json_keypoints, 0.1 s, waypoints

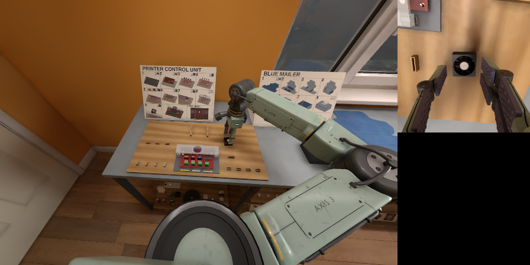R 671 -116 67, 0 1 -100, 100 10 0, 51. Base. Head 4 48. Camera 235 5 568, 67 5 -74, 7 -100 0
{"arm": {"points": [671.9, -116.8, 186.9, 636.0, -119.3, 67.1, 706.7, -112.4, 66.8]}, "base": [0.0, 0.0, 0.000], "head": [0.069, 0.839]}

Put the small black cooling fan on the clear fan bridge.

{"arm": {"points": [672.4, -116.3, 181.6, 637.1, -119.4, 61.5, 707.7, -112.6, 61.6]}, "base": [-0.2, 0.0, 0.000], "head": [0.077, 0.839]}
